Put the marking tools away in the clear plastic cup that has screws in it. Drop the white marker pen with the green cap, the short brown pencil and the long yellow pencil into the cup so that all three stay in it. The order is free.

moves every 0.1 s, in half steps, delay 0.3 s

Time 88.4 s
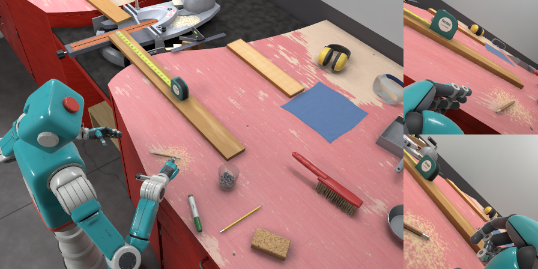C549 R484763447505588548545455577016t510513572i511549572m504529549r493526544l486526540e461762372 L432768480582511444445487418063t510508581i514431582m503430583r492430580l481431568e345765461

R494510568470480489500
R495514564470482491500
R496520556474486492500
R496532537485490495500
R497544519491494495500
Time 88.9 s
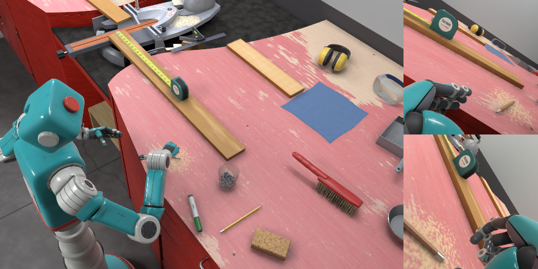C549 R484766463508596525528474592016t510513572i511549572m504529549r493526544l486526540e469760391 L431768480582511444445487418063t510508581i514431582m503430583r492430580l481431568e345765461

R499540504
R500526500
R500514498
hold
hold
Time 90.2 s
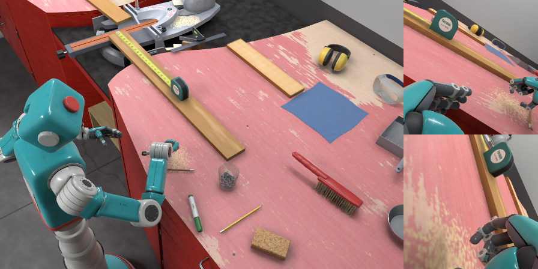C549 R483776472511599512519486597016t510513572i511549572m504529549r493526544l486526540e468760400 L431768480582511444445487418063t510508581i514431582m503430583r492430580l481431568e345765461

R506494489500496500500
R516490477500492500500
R530486462500486500500
R540486452502482500500
R542496450502482502500
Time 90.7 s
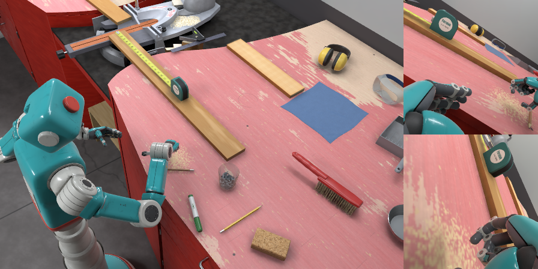C549 R484776471511599512518486597016t510513572i511549572m504529549r493526544l486526540e468760400 L431768480582511444445487418063t510508581i514431582m503430583r492430580l481431568e345765461

R539508455500484500500
R529512467500488500500
R517512479500492500500
R506506489
R501502494
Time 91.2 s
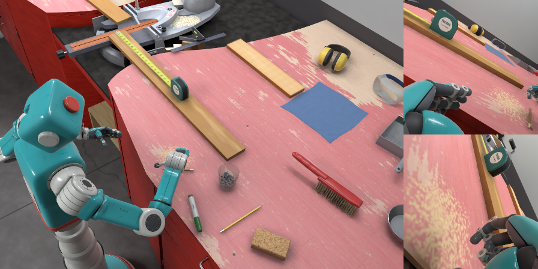C549 R494775460509599514504486599016t510513572i511549572m504529549r493526544l486526540e472756391 L431768480582511444445487418063t510508581i514431582m503430583r492430580l481431568e345765461

hold
hold
hold
hold
R496498501
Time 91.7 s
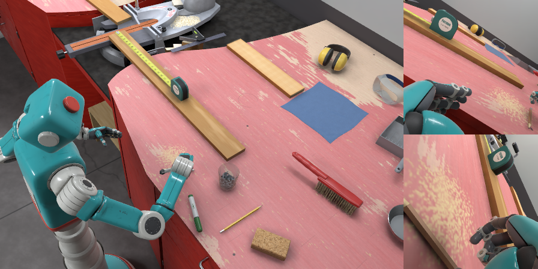C549 R496777457508599514501486599016t510513572i511549572m504529549r493526544l486526540e472756389 L431768480582511444445487418063t510508581i514431582m503430583r492430580l481431568e345765461

R496500501
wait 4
R500502500
R502506502
R504506501
R504506501
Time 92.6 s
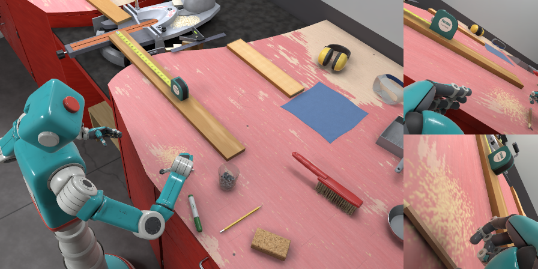C549 R496777458508599514501486599016t510513572i511549572m504529549r493526544l486526540e472756389 L431768480582511444445487418063t510508581i514431582m503430583r492430580l481431568e345765461

R502506500
R502506500
R504508501
R502508502
R500508500
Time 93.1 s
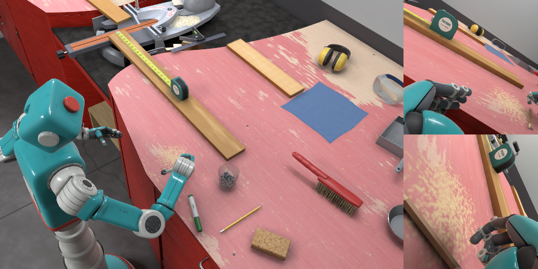C549 R497779458508599514501486599016t510513572i511549572m504529549r493526544l486526540e472756390 L431768480582511444445487418063t510508581i514431582m503430583r492430580l481431568e345765461

R498508498
R498508498
R498510498
R498510498
R498510498
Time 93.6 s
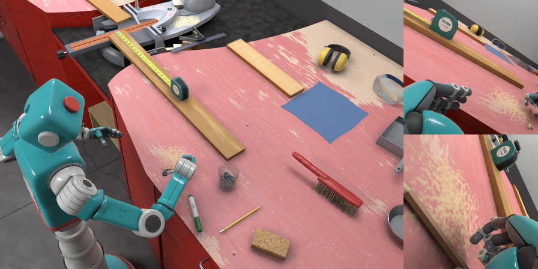C549 R498781459508599514501486599016t510513572i511549572m504529549r493526544l486526540e471757391 L431768480582511444445487418063t510508581i514431582m503430583r492430580l481431568e345765461

R498498498
hold
R500498500
hold
Rt500500501
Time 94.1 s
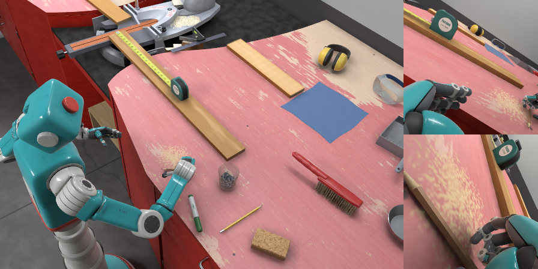C549 R498783459508599514501486599015t510514571i511549572m504529549r493526544l486526540e471757391 L431768480582511444445487418063t510508581i514431582m503430583r492430580l481431568e345765461

hold
R498500498500500498500t501506500i500495500
Rt501505500
hold
R498502500i500495500
hold
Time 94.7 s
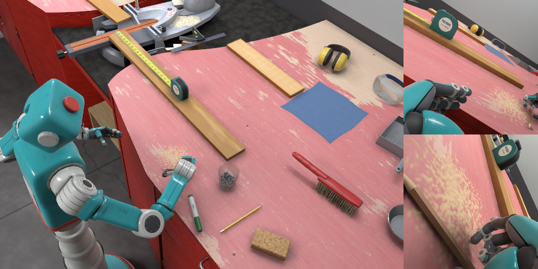C549 R498783459509599514501486599012t511515572i511547573m504529549r493526544l486526540e471757391 L431768480582511444445487418063t510508581i514431582m503430583r492430580l481431568e345765461

R498502498t500501500i500495500
Rt500496500i501495500
Rt500496501i501495500
Ri501495500
Ri500495500
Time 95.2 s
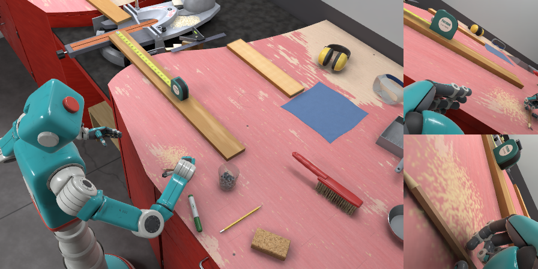C549 R498783459509599514501486599006t511519571i512540573m504529549r493526544l486526540e471757391 L431768480582511444445487418063t510508581i514431582m503430583r492430580l481431568e345765461

Rt500500501i500498500
Rt501504500i501497498m500500499r500500499l500500499
Rt501508499i501494496m500500498r500500498l500500498
Rl501500498
Ri500495498m500500498r500500498
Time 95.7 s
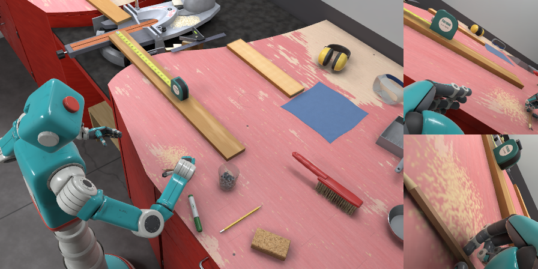C549 R498783459509599514501486599004t511518571i512534573m504529549r493526544l486526540e471757391 L431768480582511444445487418063t510508581i514431582m503430583r492430580l481431568e345765461

R498498500t501505499m500500498r500500498l501500498
R498494500m500500498
R498486500m500500498
R500470498t501507498i502493496m500500498r500501499
R501458494501502494500t501508497i502492495l500501499
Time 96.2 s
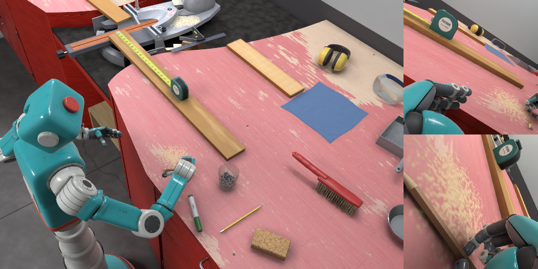C549 R498783459509599514501486599001t511520572i512533573m504529546r494526540l486526537e471757391 L431768480582511444445487418063t510508581i514431582m503430583r492430580l481431568e345765461

R508452488502504487500t501509497m500500498r500500498
R515450483504504479500
R522454478507504470500
R526458473508506464500t501509496m500501499r500501499l500500499
R527460471508506462500
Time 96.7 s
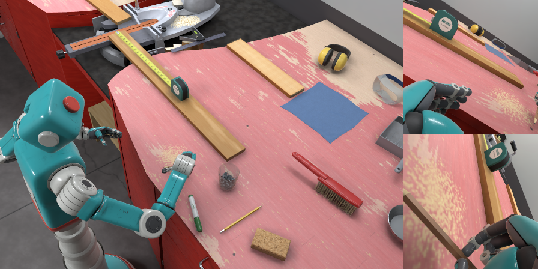C549 R500774457516598515501485599000t511521572i512533573m504529543r494527539l486527535e472755389 L431768480582511444445487418063t510508581i514431582m503430583r492430580l481431568e345765461

R529460470508506462500
R530462472508506464500
R536458473504508467500
R546454474497508470500
R559448475492510475500
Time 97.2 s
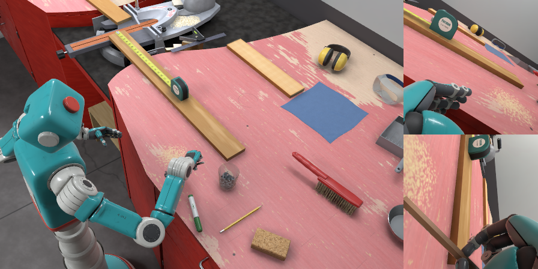C549 R509761450550585520500477597000t511521572i512533573m504530542r494527538l486527534e473751380 L431768480582511444445487418063t510508581i514431582m503430583r492430580l481431568e345765461

R571442477484512480500
R578440480480512481500
R579444486482512479500
R574454493488510476500
R569464502491510469500
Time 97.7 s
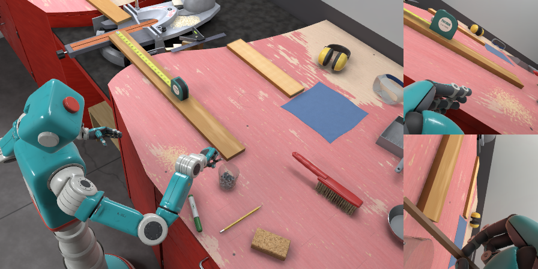C549 R525749444567574509504484599000t511521572i512533573m504530542r494527538l486527534e476746381 L432768480582511444445487418063t510508581i514431582m503430583r492430580l481431568e345765461

R563476509494508467500
R551488511494506468500
R534498508498504476500
R513506506500502486500t501507497i502493495r499501499l500501499
R500510502499502494500t500505498i501495497
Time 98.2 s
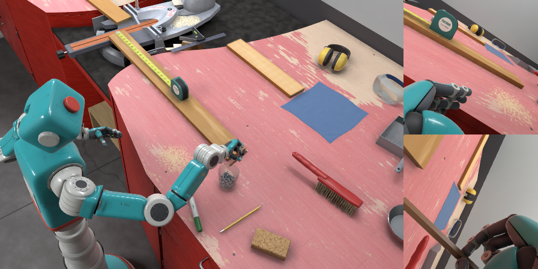C549 R545739444583555496510492599000t511521572i512533573m504530542r494527538l486527534e480738392 L432768480582511444445487418063t510508581i514431582m503430583r492430580l481431568e345765461

Rt500504498m500500501r500500501l500500501
Rm500499502
Rr500499502
hold
R496500499500500502500
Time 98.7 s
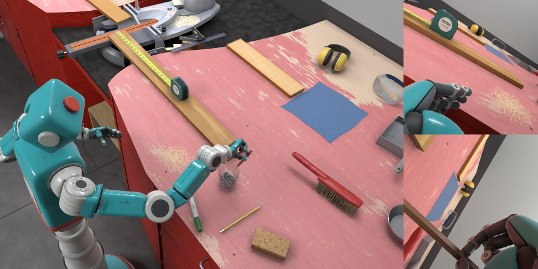C549 R548740445588547494511493599001t510521572i512533574m504530542r493528538l486527534e480739395 L431768480582511444445487418063t510508581i514431582m503430583r492430580l481431568e345765461

R494504499499498506500
R488516500499496508500
R480532501499496506500
R476544500499498504500
R476550500
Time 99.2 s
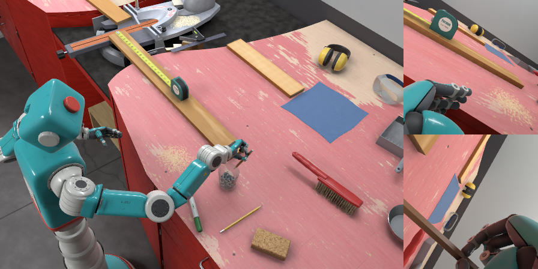C549 R548741445587550494510493599000t510521572i512533573m504529544r493527539l486527535e480739395 L432768480582511444445487418063t510508581i514431582m503430583r492430580l481431568e345765461

R476548500
R478540500
R482530501
R486524500
R488520500
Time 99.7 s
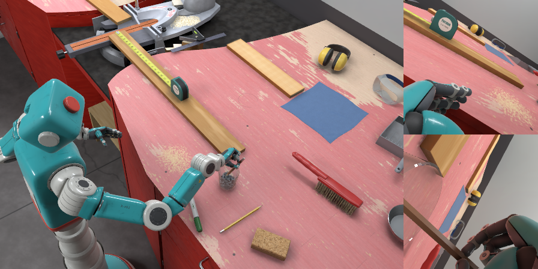C549 R542753446585552495509494599000t510521572i512533574m504529544r493527539l486527535e477745391 L431768480582511444445487418063t510508581i514431582m503430583r492430580l481431568e345765461

R490516500
R492510499
hold
hold
hold
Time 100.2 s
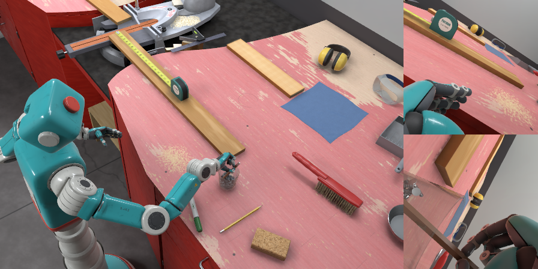C549 R540759446585552495509494599000t510521572i512533574m504529544r493527539l486527535e476749390 L431768480582511444445487418063t510508581i514431582m503430583r492430580l481431568e345765461

Rt500503499i500498499
Rt500501500i500499500
Rt500498500i500502500
Rt500495500i500504500
Rt500491500i499512500m500500501r500500501l500500501
Rt500495500i498511499m500500503r500500503l500499502
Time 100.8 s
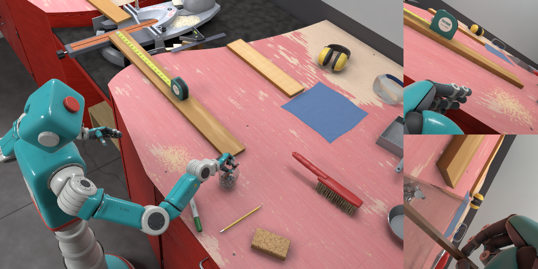C549 R539760446585552495509494599001t510520572i512534574m504529544r493527539l486527535e475749389 L431768480582511444445487418063t510508581i514431582m503430583r492430580l481431568e345765461

Rt501500500m500500504l500499503
Ri500502499r500500503
Rm500500502
Rl501500501
Rm500500501
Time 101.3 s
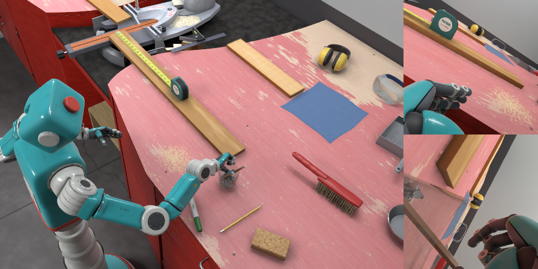C549 R539760446585552495509494599012t511515572i511546573m504529547r493527542l485526538e475749389 L431768480582511444445487418063t510508581i514431582m503430583r492430580l481431568e345765461

hold
hold
hold
hold
hold
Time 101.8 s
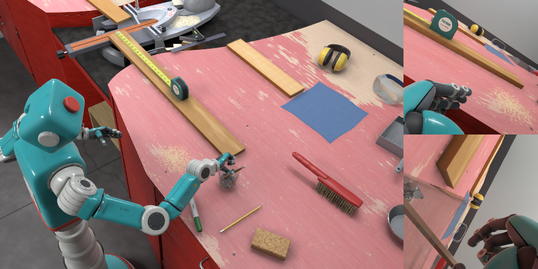C549 R539760446585552495509494599011t511516572i511545573m504529549r493527543l486526539e475749389 L431768480582511444445487418063t510508581i514431582m503430583r492430580l481431568e345765461

hold
R494496499t499494500i499506500
R490492500t499492500i499508500
R482482499i499507500
R475474498500502500500
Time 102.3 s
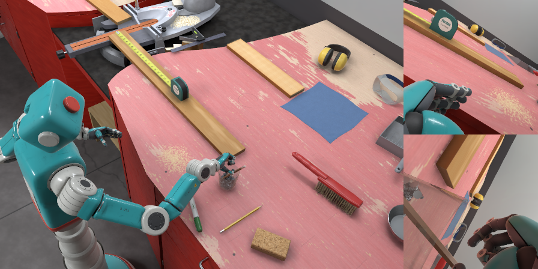C549 R539760446585552495509494599011t511516572i511545573m504529549r493527543l486526539e475749389 L431768480582511444445487418063t510508581i514431582m503430583r492430580l481431568e345765461

R469470495502506500500
R464474492504510501500
R465488486505518505500
R470502481507528507500
R472510477509532506500
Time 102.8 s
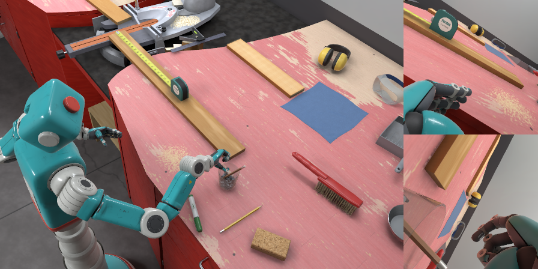C549 R534754446585552493512493599022t510509572i510553573m504529549r493527543l486526539e475750387 L431768480582511444445487418063t510508581i514431582m503430583r492430580l481431568e345765461

R473512474509534506500
R473512472509536506500
R473512472509536506500
R471514473509534506500
R473514472510534508500
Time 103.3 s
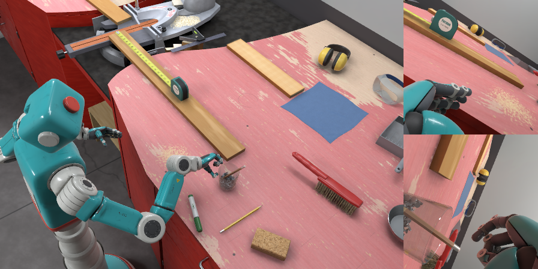C549 R526756440577558476538488592022t510509572i510553573m504529549r493527543l486526539e473754386 L431768480582511444445487418063t510508581i514431582m503430583r492430580l481431568e345765461

R473514472510536508500
R473514472509536506500
R473514472509536506500
R473514472509534506500
R475512472509534506500
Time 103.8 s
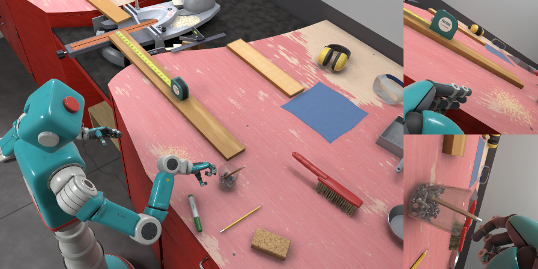C549 R518760431560567457569483571022t510509572i510553573m504529549r493527543l486526539e468760388 L431768480582511444445487418063t510508581i514431582m503430583r492430580l481431568e345765461

R475514472510534508500
R475514472510534508500
R475514472509534506500
R477518474507532507500
R481524475507526505500
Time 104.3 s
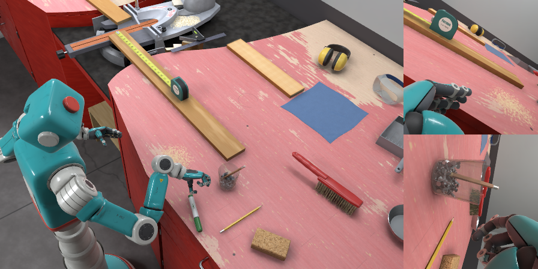C549 R512764425542574448587484547022t510509572i510553573m504529549r493527543l486526539e466763389 L431768480582511444445487418063t510508581i514431582m503430583r492430580l481431568e345765461

R488534480505518503500
R495542485502510502500
R498536490e492506487
R499524494
R500512498
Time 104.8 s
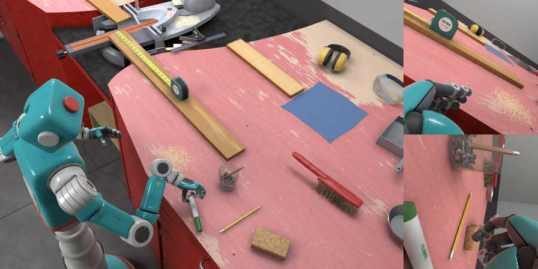C549 R507771418526579444596486525022t510509572i510553573m504529549r493527543l486526539e462766389 L431768480582511444445487418063t510508581i514431582m503430583r492430580l481431568e345765461

hold
hold
hold
hold
hold
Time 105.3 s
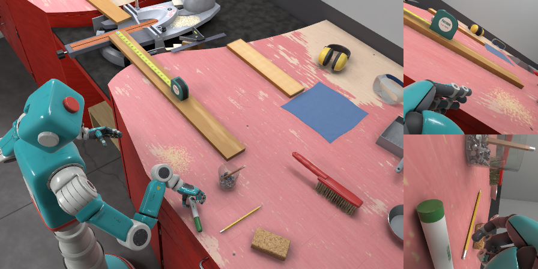C549 R507776418525579444596486524022t510509572i510553573m504529549r493527543l486526539e461767387 L431768480582511444445487418063t510508581i514431582m503430583r492430580l481431568e345765461

hold
hold
hold
R497500496
R499500494500498500500
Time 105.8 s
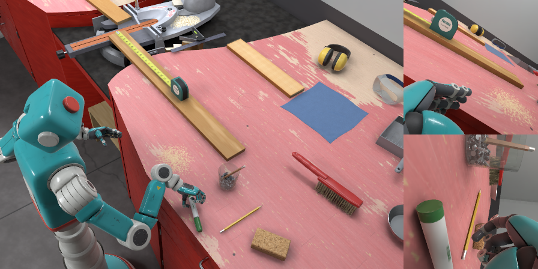C549 R507776418526579444596486524022t510509572i510553573m504529549r493527543l486526539e461767387 L431768480582511444445487418063t510508581i514431582m503430583r492430580l481431568e345765461

R499502494500496500500
R499504494500496500500
R499504494
R499506496500498500500
R498508498
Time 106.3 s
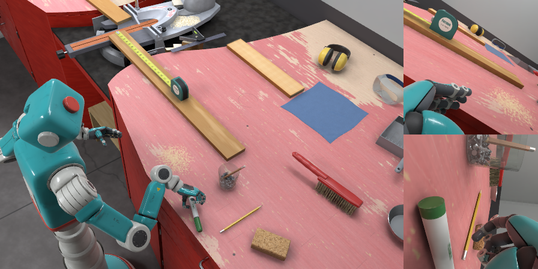C549 R507776417527579445596486526022t510509572i510553573m504529549r493527543l486526539e461767386 L431768480582511444445487418063t510508581i514431582m503430583r492430580l481431568e345765461

R498508498
R498508498
R498510498
R498510498
R498508498
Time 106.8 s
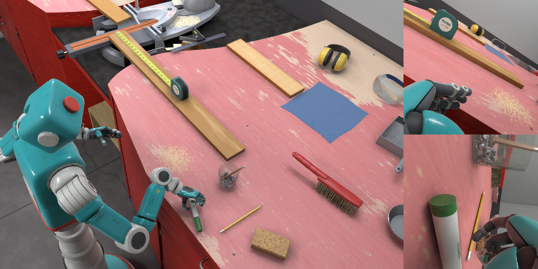C549 R507779417527579445595486527022t510509572i510553573m504529549r493527543l486526539e460768384 L431768480582511444445487418063t510508581i514431582m503430583r492430580l481431568e345765461

R498508498
R498510498
R500510498
R500508500
R498498498
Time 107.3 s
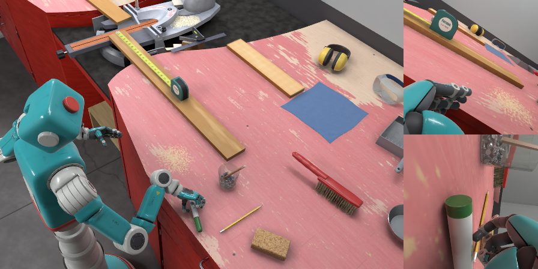C549 R507781416527579445595486527022t510509572i510553573m504529549r493527543l486526539e459769384 L431768480582511444445487418063t510508581i514431582m503430583r492430580l481431568e345765461

hold
R500498498
hold
hold
hold
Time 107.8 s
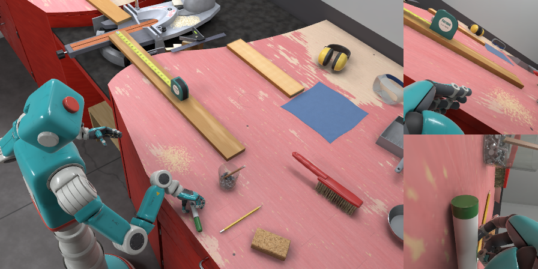C549 R507782416527579445595486527022t510509572i510553573m504529549r493527543l486526539e458769384 L431768480582511444445487418063t510508581i514431582m503430583r492430580l481431568e345765461

Rt501501500i500499500
Rt501505500i500495500
R500498498500502500500
R500496498i501495500
Rt501503500i501495500
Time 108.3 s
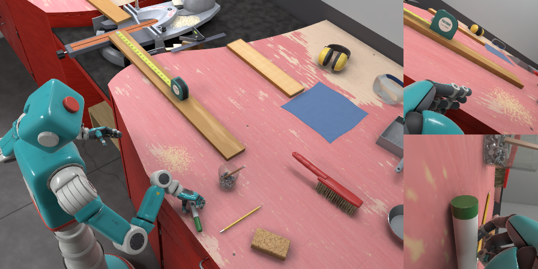C549 R507782417527579445595486527021t510510572i510552573m504529549r493527543l486526539e458769384 L431768480582511444445487418063t510508581i514431582m503430583r492430580l481431568e345765461

R498496498t501504500i501495500
Ri500495500
Rt500503500i500495500
R498498500t500503500i501495500
Rt500503500i501495500
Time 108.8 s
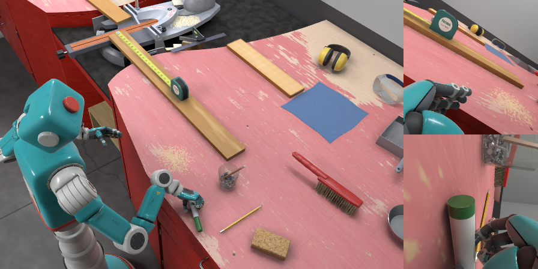C549 R507781416527579445596486526010t511516572i511544573m504529549r493527543l486526539e459769384 L431768480582511444445487418063t510508581i514431582m503430583r492430580l481431568e345765461

Rt499500500i500498499
Rt500503498i501495497m500500499r500500499l500500499
Rt500505497i501494496m500500498r500500498l500500498
Rt501506498i501495497
Rt501508498i501493498m500500498r500500498
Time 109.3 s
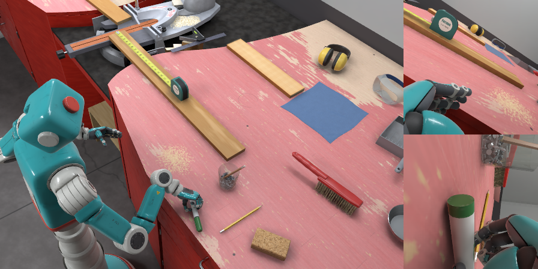C549 R507781417527579445596486526008t511517572i512541573m504529549r493527543l486526539e459769384 L431768480582511444445487418063t510508581i514431582m503430583r492430580l481431568e345765461

Rm500500498r500500498l501500498
Rt501507498i501493497m500500498
Rm500500498r500500498
hold
R500494498
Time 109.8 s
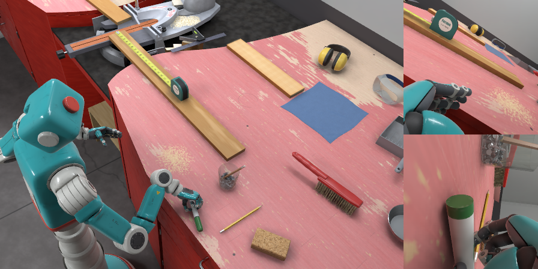C549 R507781417527579445596486526007t511518572i512540574m504529545r493527540l486526536e459769384 L431768480582511444445487418063t510508581i514431582m503430583r492430580l481431568e345765461

R500486498m500500498r500500498l500500499
R498474498
R500462500504500497500
R503456504509500494500
R507456507516498489500
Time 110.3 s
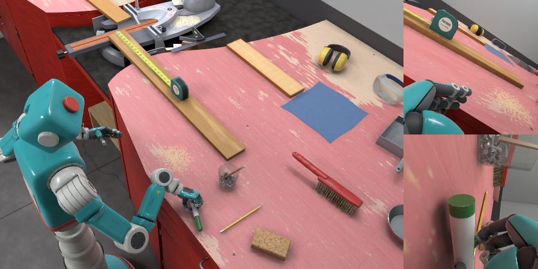C549 R507779417526579445596486526007t511517572i512540573m504529543r494527538l486526535e459768385 L431768480582511444445487418063t510508581i514431582m503430583r492430580l481431568e345765461

R512464510524498484500
R514470512529498481500
R515472514531498480500
R515474516533498480500
R515474516533500478500
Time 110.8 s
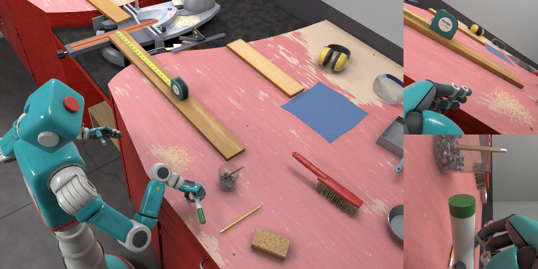C549 R510769419534583457593474524007t511517572i512540573m504529542r494527537l486526534e461767386 L431768480582511444445487418063t510508581i514431582m503430583r492430580l481431568e345765461

R515474516531500478500
R515474516531498478500
R517474515533498478500
R517474513533498480500
R517474515531498482500
